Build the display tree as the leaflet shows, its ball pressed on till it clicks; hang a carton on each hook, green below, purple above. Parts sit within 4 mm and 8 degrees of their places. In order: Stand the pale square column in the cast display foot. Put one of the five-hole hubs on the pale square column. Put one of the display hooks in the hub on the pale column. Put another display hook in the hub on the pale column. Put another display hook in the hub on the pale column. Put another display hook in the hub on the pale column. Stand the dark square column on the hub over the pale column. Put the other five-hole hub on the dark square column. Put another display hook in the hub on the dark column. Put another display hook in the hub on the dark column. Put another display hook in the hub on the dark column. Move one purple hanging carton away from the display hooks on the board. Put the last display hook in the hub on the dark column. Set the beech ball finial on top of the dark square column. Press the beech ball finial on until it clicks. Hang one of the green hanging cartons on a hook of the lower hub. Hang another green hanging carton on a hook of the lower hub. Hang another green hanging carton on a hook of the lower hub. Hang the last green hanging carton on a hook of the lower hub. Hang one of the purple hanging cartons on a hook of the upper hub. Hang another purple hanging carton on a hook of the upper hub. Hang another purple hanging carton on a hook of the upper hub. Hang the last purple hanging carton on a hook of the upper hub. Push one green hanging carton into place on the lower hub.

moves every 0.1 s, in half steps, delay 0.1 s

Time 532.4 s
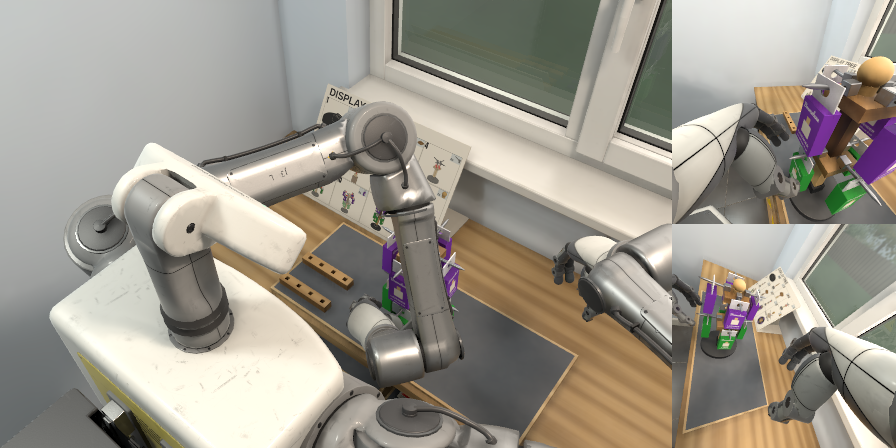C546 R586710409501600500482500598060t512512634i526589636m507589636r489543571e601650298 L514751429541578548576500435061t512488634i526411635m507411636r489456571e505647434

L514532522e491538521
L512532521e493530514
L510524515e492530515
L504514507e492524515
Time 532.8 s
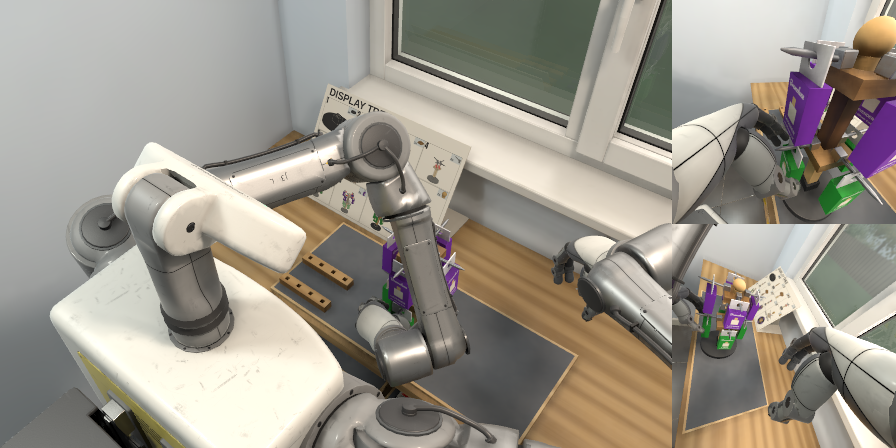C546 R586710410501600500482500598060t512512634i526589636m507589636r489543571e601650298 L518758433541578548576500435061t512488634i526411635m507411636r489456571e503655439

hold
hold
hold
Lt500498500i500502500m500502500
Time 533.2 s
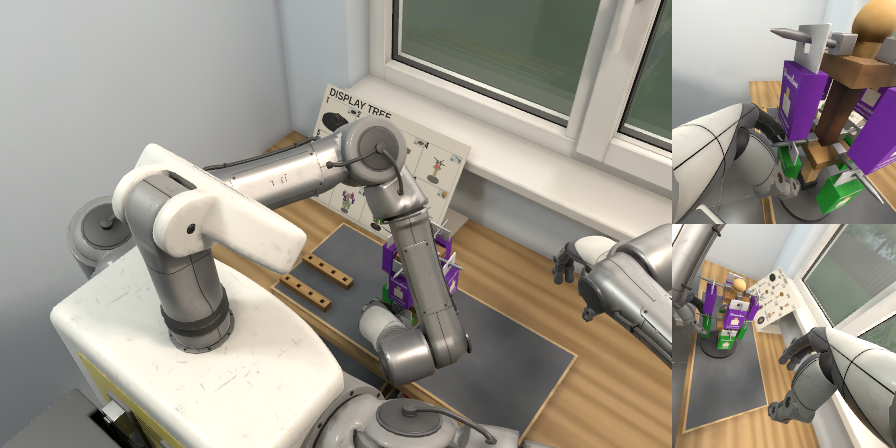C546 R586710410501600500482500598060t512512634i526589636m507589636r489543571e601650298 L519760434541578548576500435060t512488634i526411635m507411636r489456571e502658441

Lt501495500i500505500m500505500
Lm500505500
Lt501495500i500505500m500506500
Lt501496500i500505500m500506500
Lt501496500i500505500m500506500
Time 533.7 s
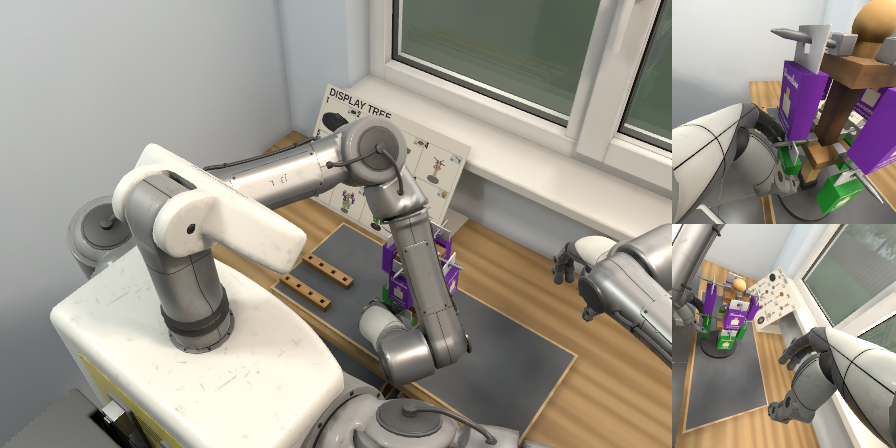C546 R586710410501600500482500598060t512512634i526589636m507589636r489543571e601650298 L519760434541578548576500435050t513483634i526416635m506417636r489456571e502658441

Lt501496500i500505500m500506500
Lt501496500i500505500m500506500
Lt500499500i499500500m500501499
Lt500493499i499501500m500503499r500500499
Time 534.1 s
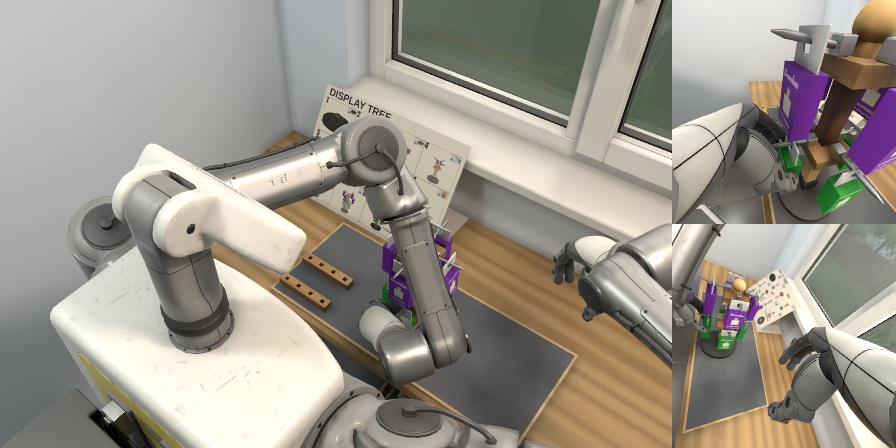C546 R586710410501600500482500598060t512512634i526589636m507589636r489543571e601650298 L519760434541578548576500435042t513481634i526422635m506422636r489456571e502658441

Lt501487498i499504499m500505498r500500497
Lt501485497i500507499m500507498
Lt501486498r500500497
Lt501485497i500508498m500509497r500500497
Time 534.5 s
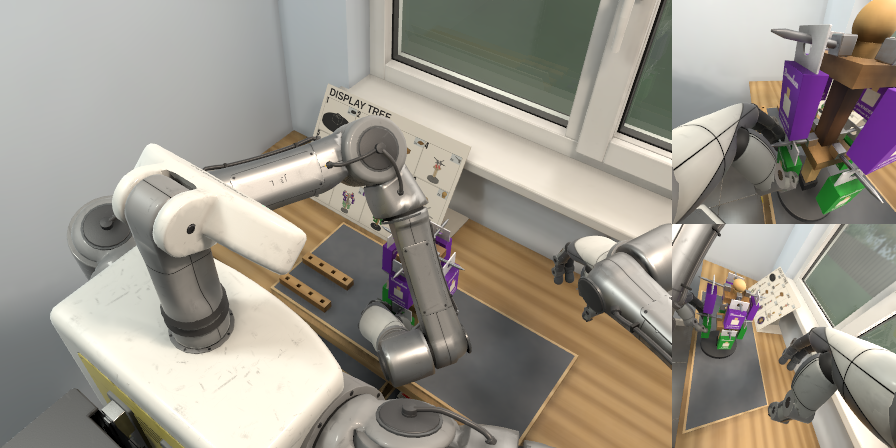C546 R586710410501600500482500598060t512512634i526589636m507589636r489543571e601650298 L519760434541578548576500435040t514479634i526422635m507422636r489456569e502658441

L497498500t501486497r500500497
Lt501486498i499508499r500500497
Lt501485497i499507499r500499497
Lt501485497r500499497
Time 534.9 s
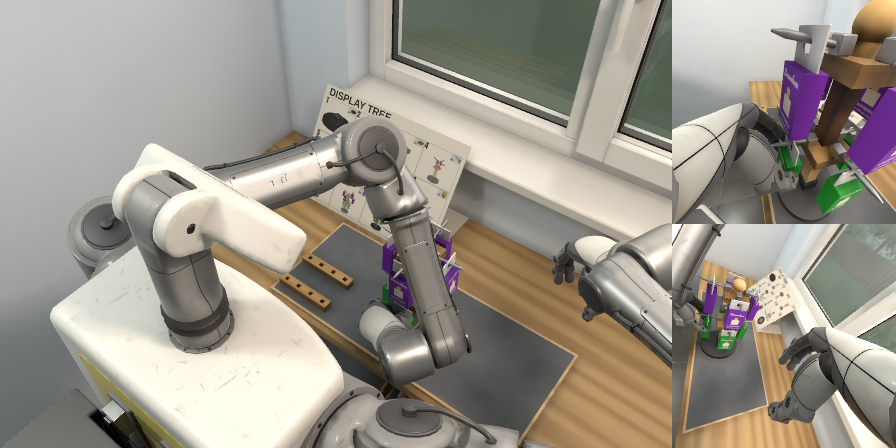C546 R586710410501600500482500598060t512512634i526589636m507589636r489543571e601650298 L519760434541578548576500435040t514479634i526423635m507423635r489456565e502658441

L493496498503502500500t501485497r500499497
L490494498506502500500t501485497
L489494499506500500500t501485497r500499498
L488496502t501485497
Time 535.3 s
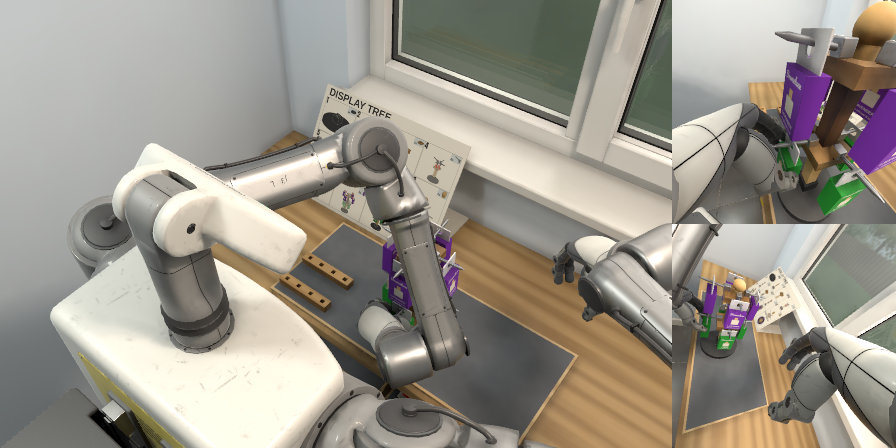C546 R586710410501600500482500598060t512512634i526589636m507589636r489543571e601650298 L518759434541577549576502434040t514479634i526423635m507423635r489455562e503658439

L487498506503500500500t501485497r500498499
L488498508t501485497
Lt501485497m499508498
L496498501t501485497
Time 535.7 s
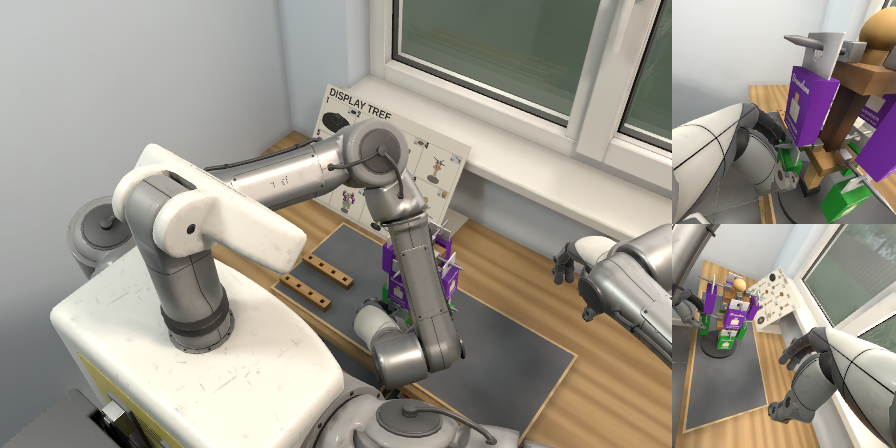C546 R586710410501600500482500598060t512512634i526589636m507589636r489543571e601650298 L516759435541576550576503435040t514479634i526423635m507423635r489453560e502658440

Lt501485497
Lt501484497
Lt501484497
Lt501484497
Lt501485497
Lt501485497
L496498501t501484497
Lt501484497
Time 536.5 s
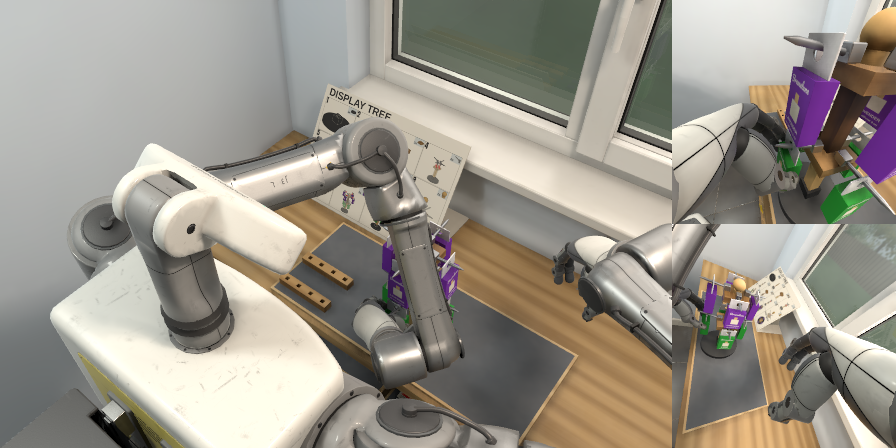C546 R586710410501600500482500598060t512512634i526589636m507589636r489543571e601650298 L516759435541576550576503435040t514479634i526423635m506423635r489453560e502658440

Lt501485497
Lt500485497
Lt500484497
Lt500484497m500507498
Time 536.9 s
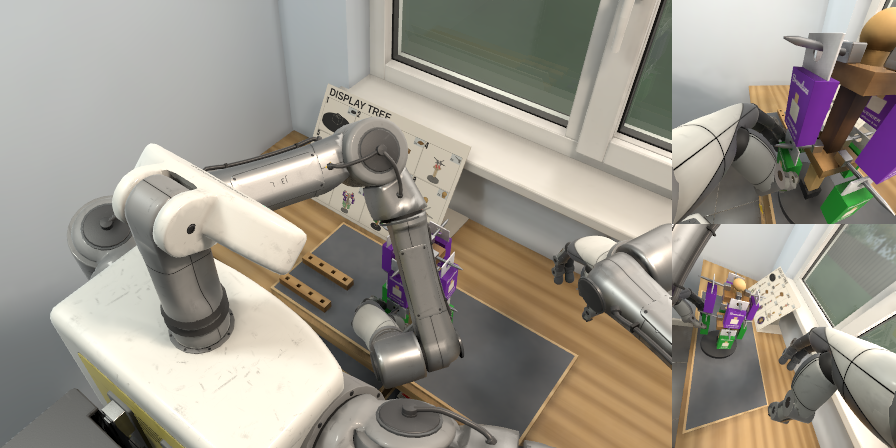C546 R586710410501600500482500598060t512512634i526589636m507589636r489543571e601650298 L516759436541576551576503435040t514479634i526423635m506423635r489453560e502658440

Lt500484497
Lt500484497
L500500494t500485497
L504502492t500485497
L507502496t500485497
L507502502t500485497
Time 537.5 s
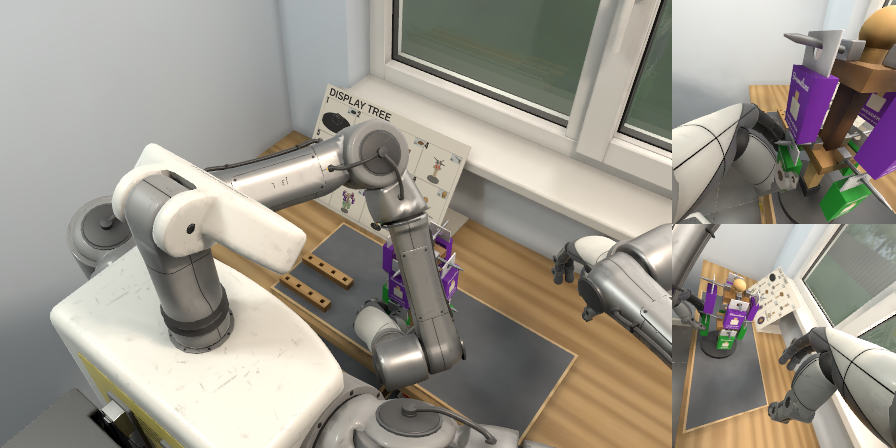C546 R586710410501600500482500598060t512512634i526589636m507589636r489543571e601650298 L517759435541576551576503435040t514479634i526423635m507423635r489453560e503659439

Lt500485497
Lt500485497
L497498500t500485497
Lt500485497
Lt500488498i500505499m500506499
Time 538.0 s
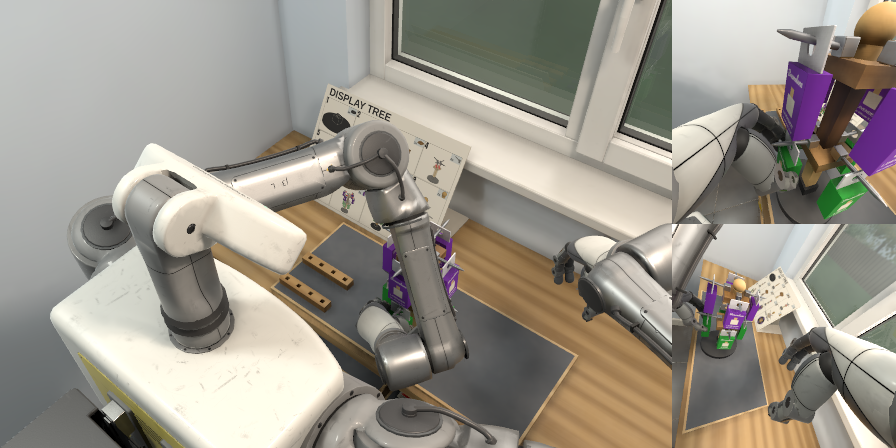C546 R586710410501600500482500598060t512512634i526589636m507589636r489543571e601650298 L518760435541576550576503435040t514479634i526423635m507423635r489453560e503659439

L499500498t500496500i500502500m500502500
L502500499t500501500i500499500m500499500
hold
L499500498t500501500i500499500
